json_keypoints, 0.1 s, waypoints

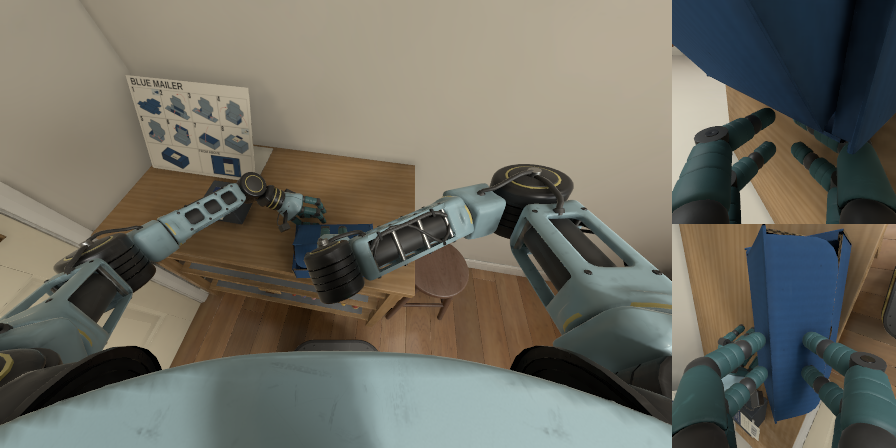R 349 5 949, 54 1 -84, -84 -1 -54, 33, tips 19 -24 131, 19 25 131, -19 25 131, -19 -24 131. L 508 53 844, 1 -77 -64, -1 64 -77, 15, tips 19 15 131, 19 -16 131, -19 -16 131, -19 15 131. Base. Head 0 58. Camera 123 1 1426, 53 0 -85, 0 -100 0
{"right": {"points": [284.1, 3.8, 1050.2, 371.1, 5.1, 963.4, 326.7, 4.8, 934.9], "thumb": [18.6, -24.2, 131.0], "index": [18.6, 24.7, 131.3], "middle": [-18.6, 25.4, 131.5], "ring": [-18.6, -24.3, 130.8]}, "left": {"points": [507.1, 145.4, 920.3, 508.2, 64.3, 830.2, 508.6, 42.0, 856.9], "thumb": [18.6, 15.4, 131.1], "index": [18.6, -15.6, 131.4], "middle": [-18.6, -15.6, 131.3], "ring": [-18.6, 15.0, 130.8]}, "base": [0.0, 0.0, 0.000], "head": [0.000, 1.012]}

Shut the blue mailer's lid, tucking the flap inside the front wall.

{"right": {"points": [278.4, 3.9, 1032.4, 374.1, 5.0, 955.4, 333.2, 4.7, 922.5], "index": [18.6, 24.1, 130.4], "middle": [-18.6, 24.4, 131.0], "ring": [-18.6, -23.8, 130.8]}, "left": {"points": [496.3, 146.0, 919.8, 497.4, 65.0, 829.6, 497.8, 42.6, 856.4], "thumb": [18.6, 15.4, 131.0], "index": [18.6, -15.8, 131.4], "middle": [-18.6, -15.8, 131.3], "ring": [-18.6, 15.2, 130.9]}, "base": [-0.4, -0.9, 0.001], "head": [0.003, 1.011]}
